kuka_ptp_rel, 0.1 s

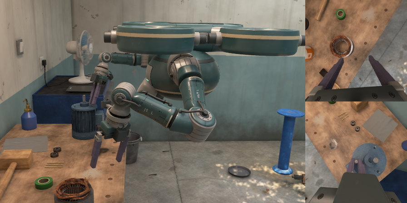R joints 55 68 -51 91 90 -75 -32, 396 -296 186, 27 31 -91, 76 -65 0, 10. L joints -14 60 28 118 76 -97 141, 278 348 178, 24 -19 -95, -80 -59 -8, 80. Torso joints 687. Camera 201 1247 612, -6 -96 -26, -100 6 2

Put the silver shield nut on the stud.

R: PTP_REL {A1 -0.07, A2 -0.03, A3 -0.01, A4 -0.06, A5 -0.02, A6 0.08, A7 -0.05}
R: GRIP(0.4)
